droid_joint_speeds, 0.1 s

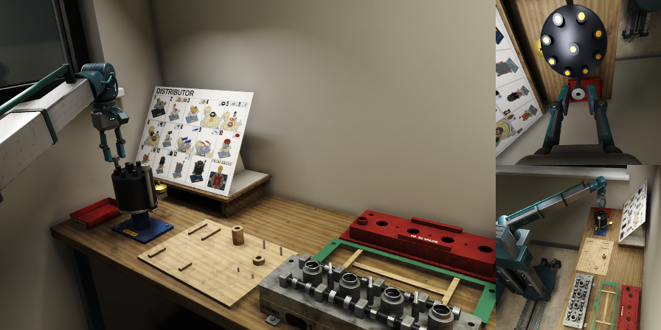R joints 60 101 183 183 0 -101 -57, 452 -703 228, 0 0 -100, 6 100 0, 30. Torso joints 654. Base. Camera -609 -66 587, 62 -71 -34, -77 -63 -8

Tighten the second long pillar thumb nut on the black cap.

[0.00, 0.00, 0.001, 0.001, 0.00, 0.00, -2.19, 0.69, 0.000, 0.000, 0.000, 0.00]
